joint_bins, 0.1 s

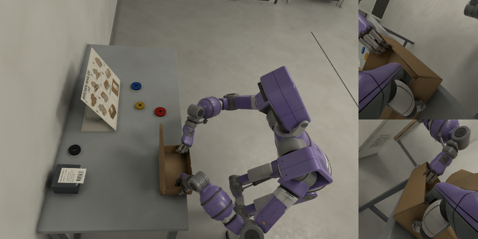R joints 57 41 -30 108 73 -64 -59, 510 -110 826, 38 11 -92, 3 99 13, 4, tips 15 39 122, 20 57 123, 4 60 124, -13 62 121. L joints 72 38 -47 106 59 -78 -57, 524 127 811, 40 24 -89, 7 95 29, 3, tips 16 -38 123, 20 -58 125, 4 -55 124, -12 -51 121. Torso joints 374. Base. Camera 684 690 2054, -11 -63 -77, -99 4 11

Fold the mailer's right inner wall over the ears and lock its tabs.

119 126 137 122 148 135 111 0 128 129 128 128 127 128 128 127 128 128 128 128 128 128 128 128 128 128 128 0 127 128 128 128 128 128 128 128 128 128 128 128 128 128 128 128
